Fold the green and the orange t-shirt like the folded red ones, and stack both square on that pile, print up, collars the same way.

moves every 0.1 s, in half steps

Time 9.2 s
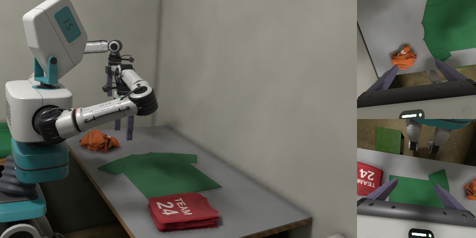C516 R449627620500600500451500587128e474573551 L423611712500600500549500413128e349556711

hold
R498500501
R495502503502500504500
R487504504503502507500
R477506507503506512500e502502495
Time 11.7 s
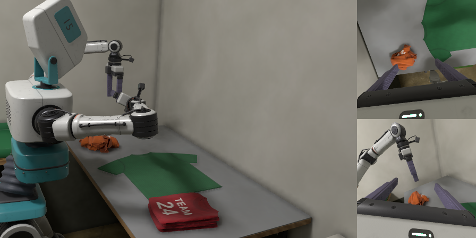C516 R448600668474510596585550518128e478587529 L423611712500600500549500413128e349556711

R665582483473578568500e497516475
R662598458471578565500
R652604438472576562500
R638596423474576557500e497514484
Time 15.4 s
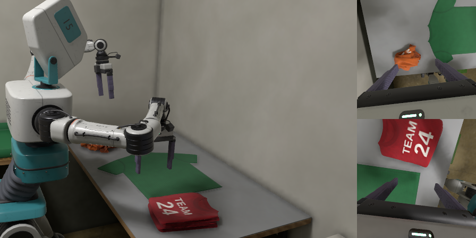C516 R485653591500600500413500451128e476595517 L411611724513599497556490418128e330561713

L464520522493494486500e440536504
L468524516490496483500e440544504
L475530508487500482500e444552504
L481536498486502480500e449560504
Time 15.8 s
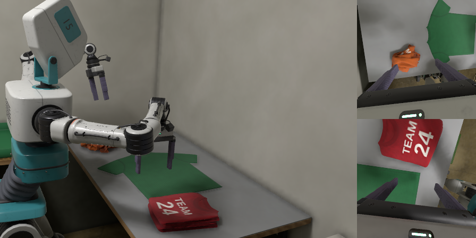C516 R485653591500600500413500451128e476595517 L403617727528595488555474421128e316570714

L490540489486504480500e456570505
L500542478484508481500e468574507
L509546467484512481500e478574506
L516544459485516483500e487574506
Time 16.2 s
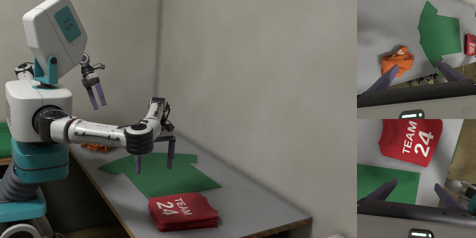C516 R485653591500600500413500451128e476595517 L403626722539589477546459421128e308587715

L521542450486520485500e501574511
L525542441489522487500e511572510
L529538435492526488500e525568510
L533532429493530490500e539560512
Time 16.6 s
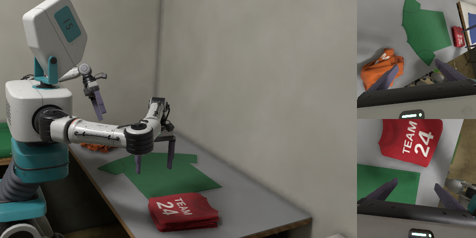C516 R485653591500600500413500451128e476595517 L410635708543581461524448418128e311603717

L534530424497534493500e546552513
L536524418499538494500e555546514
L535518417503540492500e561538513
L534514413505540493500e568528512
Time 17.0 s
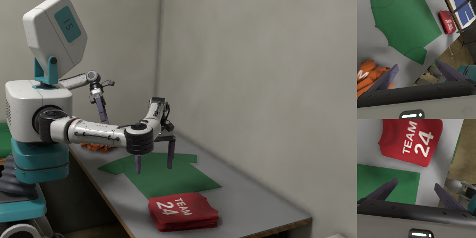C516 R485653591500600500413500451128e476595517 L418641690534580450497448415128e323613720

L531510412508542494500e574518511
L527506414512544492500e578504509
L521504419514544493500e579496507
L515504424517544494500e573490505
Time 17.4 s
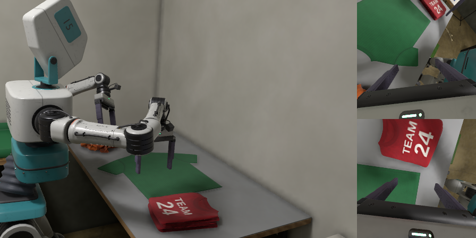C516 R485652591500600500413500451128e476595517 L423642672520583449466457416128e340615722

L509504431520542495500e574478502
L505504440522540496500e569472500
L500506449524538495500e567462497
L498506459525536497500e562458495
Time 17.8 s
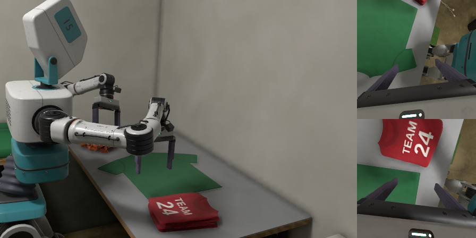C516 R485653591500600500413500451128e476595517 L424643659509591460440473424128e356609722

L495506467525534497500e557458490
L495506476525532497500e548458490
L495508485524528500500e544456490
L494508492524524500500e541456485
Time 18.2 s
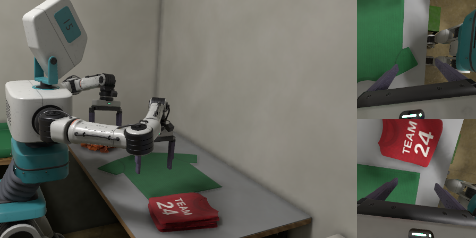C516 R485653591500600500413500451128e476595517 L423645654503597477424487436128e367599720

L494506496522522500500e533458486
L494506501521520501500e529462486
L495504503518516500500e523466487
L495502504517512499500
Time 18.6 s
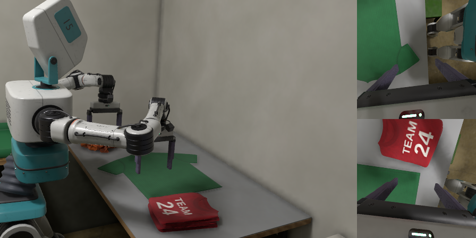C516 R485653591500600500413500451128e476595517 L422646655500600492416496446128e374591717

L497502504513510500500e515476490
L497502504511508499500
L500502504507506501500
L499500503e503490496
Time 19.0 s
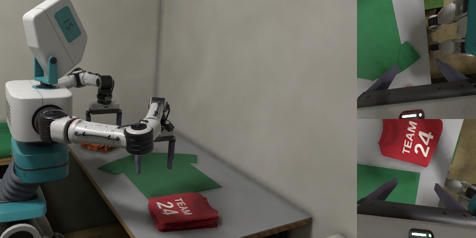C516 R485653591500600500413500451128e476595517 L421646655500600500413500451128e377587715

hold
hold
hold
hold
R500514500500500500488 L501518502502500499488
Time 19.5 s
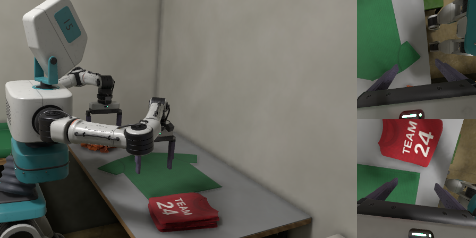C516 R485653591500600500413500451128e476595517 L421646655500600500413499451128e376586715

R503530501500500500473 L501538502502500499473
R503540501 L499548503
R503542501500500500460 L499552503500500500461
R503544501502500499476 L502554504
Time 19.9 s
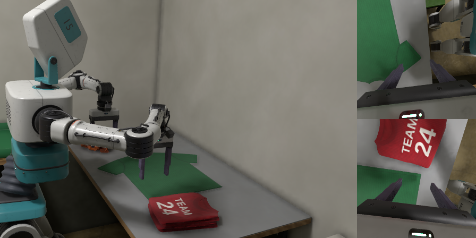C516 R486660591500600500413500451088e476599517 L421656656500600501413500451086e377591716

R502546499500500500481 L502556504499500498483
R503546501 L502556504
R504546503502500499485 L499556503500500500486
R503544501 L500554504
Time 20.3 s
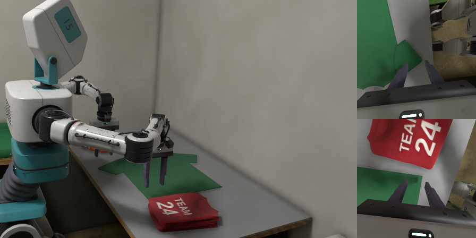C516 R486669591500600500413500451059e475603517 L422667657500600500413500451058e376598716

R502542499499500498488 L502552504500500500488
R503538501 L502548504
R503534501 L501540502e498516501
R502520499 L501524502e500504500
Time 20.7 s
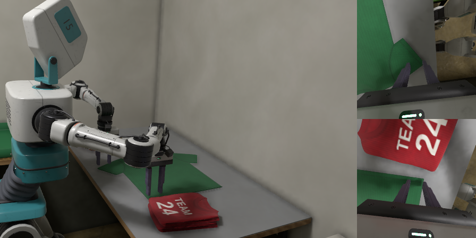C516 R487679591500600500413500451042e475606518 L422679658500600500413500451042e376603716

R498506501 L500508500
hold
hold
hold
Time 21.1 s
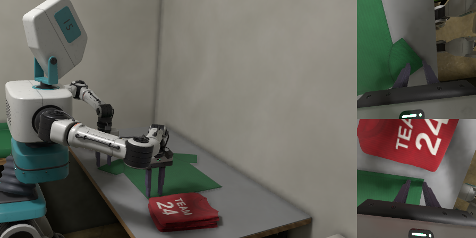C516 R487680592501600500413500451042e475607518 L422680657500600500413500451042e376603716

R501504502501498502500 L500504500
R501508502 L503506501
R501508502 L503506501
R503506501 L503504501499500498500
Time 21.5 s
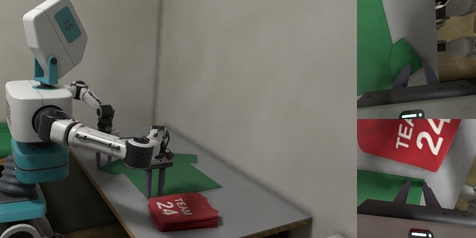C516 R487681592500600500413500450042e475607518 L422681658500600500413500451042e376603716

R503506501
R501508502 L500504500
R500508500 L500504500
R500506500 L500504500
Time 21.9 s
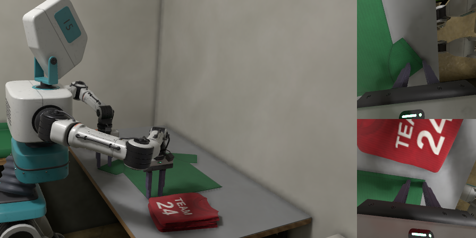C516 R487683592500600500413500450042e475608518 L422682658501600500413501451042e376604716

hold
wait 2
R500502500 L500502500
R500504500 L500504500
R500506500 L500504500
